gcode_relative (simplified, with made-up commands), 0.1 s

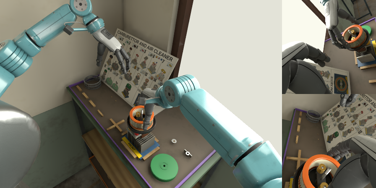R 533 -58 173, -18 21 -96, 76 65 0, 93, tips 15 -8 124, 24 101 126, 7 100 125. L 604 124 265, 0 0 -100, -19 98 0, 96, tips 15 10 124, 24 -104 125, 7 -103 125. Base. Camera 160 -263 620, 67 38 -64, 52 -85 4

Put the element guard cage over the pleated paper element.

T1 G91 G1 X-0.4 Y-0.3 Z9.0 A-0.2 B-0.1 C0.0 S93.2
T2 G91 G1 X3.4 Y7.4 Z-5.0 A0.0 B0.0 C2.0 S96.0
